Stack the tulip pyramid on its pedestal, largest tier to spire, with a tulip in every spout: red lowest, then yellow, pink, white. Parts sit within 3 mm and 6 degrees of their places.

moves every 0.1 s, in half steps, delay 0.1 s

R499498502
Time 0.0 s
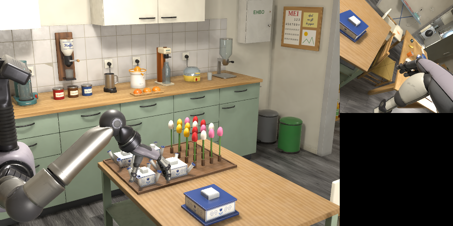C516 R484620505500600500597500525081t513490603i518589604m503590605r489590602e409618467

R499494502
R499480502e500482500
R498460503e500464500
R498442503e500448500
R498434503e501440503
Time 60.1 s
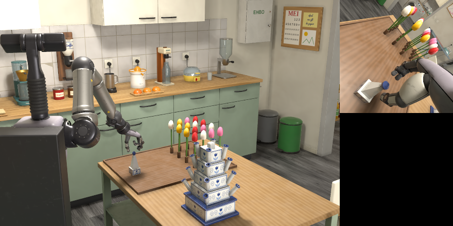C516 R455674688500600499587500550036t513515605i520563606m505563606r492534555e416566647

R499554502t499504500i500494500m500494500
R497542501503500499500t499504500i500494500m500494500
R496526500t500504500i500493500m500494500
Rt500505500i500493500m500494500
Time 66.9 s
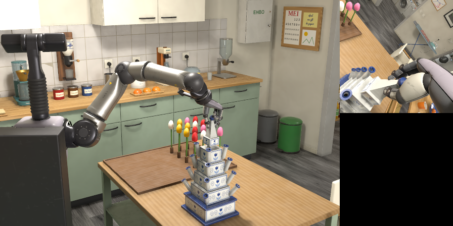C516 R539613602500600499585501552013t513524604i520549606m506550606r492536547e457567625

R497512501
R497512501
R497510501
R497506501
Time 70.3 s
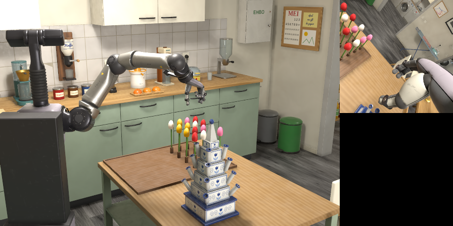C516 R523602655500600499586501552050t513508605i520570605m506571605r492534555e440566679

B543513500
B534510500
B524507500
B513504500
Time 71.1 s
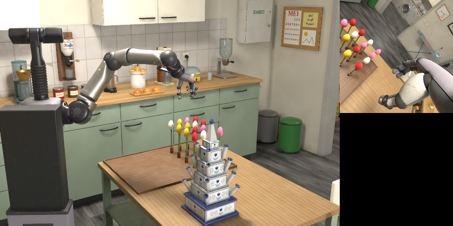C516 R518603673499600499586501552050t513508605i520570605m506571605r492534555e434566695

hold
hold
hold
hold
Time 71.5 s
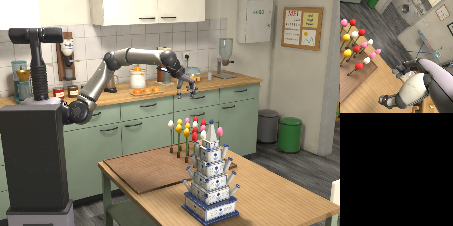C516 R517602674500600499586501552050t513508605i520570605m506571605r492534555e434566695

R504506514502504501500
R514516531503510502500
R530530560509518505500
R546542583513528505500
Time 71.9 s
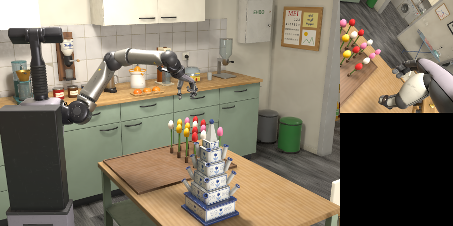C516 R519604677499600500587501549050t513508605i520570605m506571605r492534555e435567697

R560548607519540507500e527546553
R568552624524548507500e530558560
R571550635526556506500e529564561
R571548640530558504500e526568557
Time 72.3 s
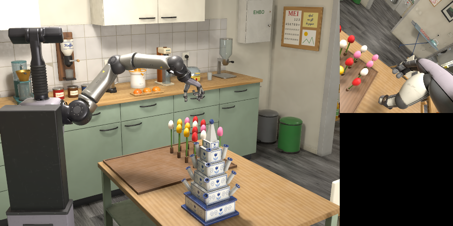C516 R529612694496599512596501529050t513508605i520571605m506571605r492534555e440575706

R567546642532560501500e522570557
R561550643533560499500e517574557
R553556645532558498500e513580557
R543566647531556495500e508586558
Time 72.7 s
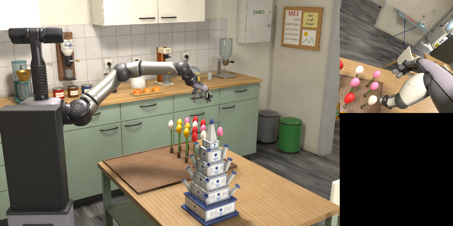C516 R540620718501596529600500496050t513508605i520571605m506571605r492534555e443587716

R530580641527550493500
R519590632523542493500
R506596615515528495500
R498596597509516496500
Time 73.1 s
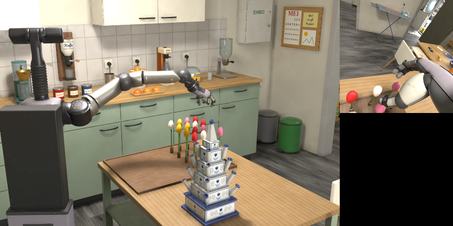C516 R546633741513591540595500469050t513508605i520571605m506571605r492534555e442601724

R493588575
R490576557
R489556535
R490536520
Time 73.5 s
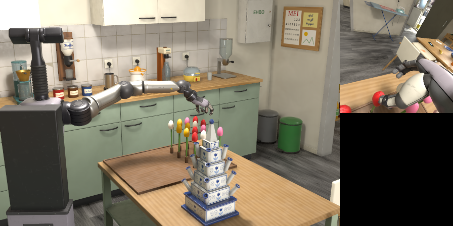C516 R545647754516589542593500464050t513508605i520571605m506571605r492534555e442610728

hold
hold
hold
hold
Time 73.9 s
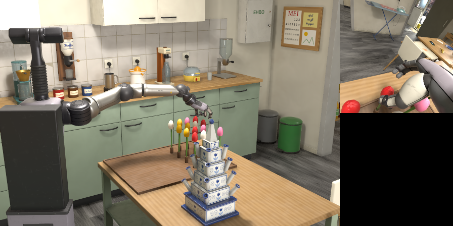C516 R545651756516589542593500465050t513508605i520571605m506571605r492534555e442611728

hold
hold
hold
R498496496
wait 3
R498518496t500505500i500495500m500496500e503518502
R499538495i500494500m500495500
